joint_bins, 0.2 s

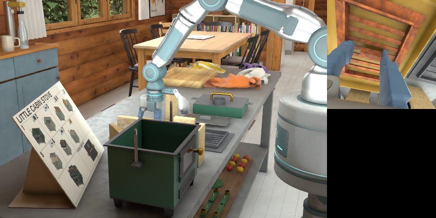R joints 25 63 82 0 34 -96, 599 -267 24, 0 0 -100, -95 32 0, 66. Torso joints 241. Base. Camera 479 1291 590, 5 -96 -29, -100 -5 0

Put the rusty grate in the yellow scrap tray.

128 124 131 128 129 128 186 128 128 128 128
